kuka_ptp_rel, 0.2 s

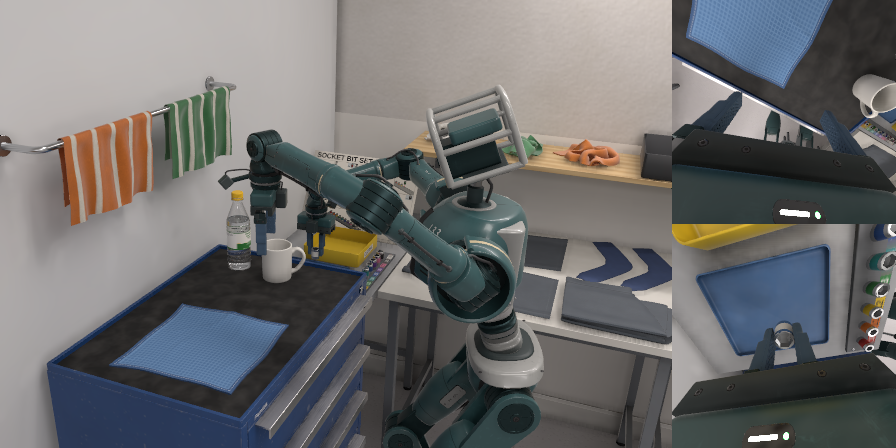R joints 110 72 -121 95 -85 78 128, 441 -431 94, 0 0 -100, -96 29 0, 25. L joints 136 24 -117 72 -50 98 -139, 493 156 384, 0 0 -100, 0 -100 0, 110. Torso joints 359. Base. Camera 254 1513 973, 6 -93 -37, -100 -7 2

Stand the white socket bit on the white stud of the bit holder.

R: PTP_REL {A1 1.88, A2 6.65, A3 0.56, A4 3.57, A5 -2.24, A6 2.92, A7 -2.24}
R: GRIP(0.2)
